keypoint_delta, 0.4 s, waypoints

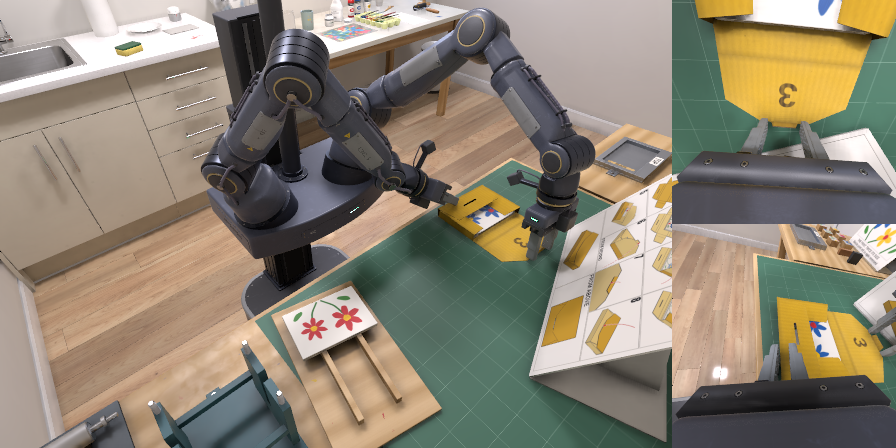R 262 604 751, 76 59 26, 52 -31 -80, 13. L 424 618 588, 6 99 -9, 83 0 56, 46. Base. Camera 637, -3 67 74, 100 4 0

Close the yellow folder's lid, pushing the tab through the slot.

R501508500497504497492508504 L512501478493500518490503522 B500500500
